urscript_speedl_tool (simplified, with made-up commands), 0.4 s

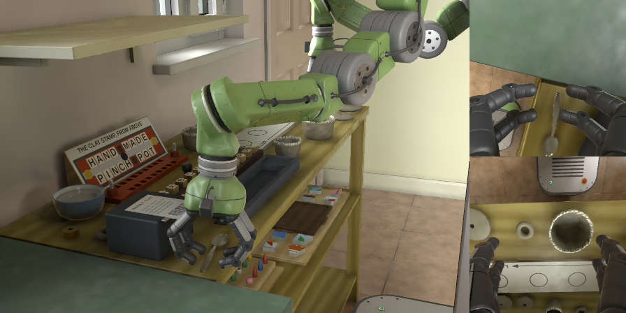R 247 314 1594, 0 100 0, -40 0 -92, 126, tips 18 -74 147, 18 74 147, -18 74 147, -18 -74 147. L -50 432 783, -9 100 -3, -98 -8 17, 34, tips 18 29 132, 18 -21 131, -18 -21 131, -18 23 131. Base. Camera 453, -1 31 95, 100 3 0

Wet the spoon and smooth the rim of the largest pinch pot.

right: speedl(in_tool([0.000, 0.000, 0.000, 0.00, 0.00, 0.00]), a=5)
right: rq_move(0)
right: set_thumb([0.000, 0.000, 0.000])
right: set_index([0.000, 0.000, 0.000])
right: set_middle([0.000, 0.000, 0.000])
right: set_ring([0.000, 0.000, 0.000])
left: speedl(in_tool([0.003, 0.036, 0.002, 0.17, -0.03, 0.01]), a=5)
left: rq_move(209)
left: set_thumb([0.000, -0.019, 0.000])
left: set_index([0.000, 0.004, 0.000])
left: set_middle([0.000, 0.004, 0.000])
left: set_ring([0.000, -0.008, 0.000])
set_base([0.000, 0.000, 0.000])
